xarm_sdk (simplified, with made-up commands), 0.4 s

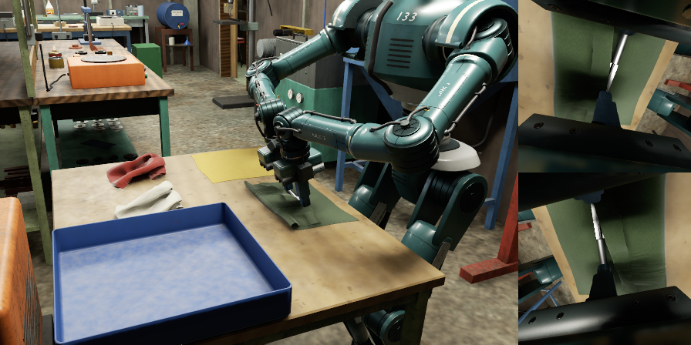R 342 -62 27, -25 -1 -97, 97 1 -25, 0. L 350 47 29, -24 0 -97, -97 1 24, 0. Base. Camera 873 958 518, -37 -85 -37, -92 40 2
right.set_servo_cartesian([342.2, -62.0, 27.2, -165.5, 0.4, 90.9])
right.set_gripper_position(0)
left.set_servo_cartesian([350.4, 46.5, 29.3, 166.3, -0.1, -90.4])
left.set_gripper_position(0)
base.move(0.0, 0.0, 0.0)

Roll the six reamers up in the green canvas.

right.set_servo_cartesian([336.8, -61.3, 26.3, -165.4, 0.5, 91.0])
left.set_servo_cartesian([345.4, 46.2, 29.1, 166.2, -0.1, -90.3])
base.move(-0.2, 0.1, 0.0)
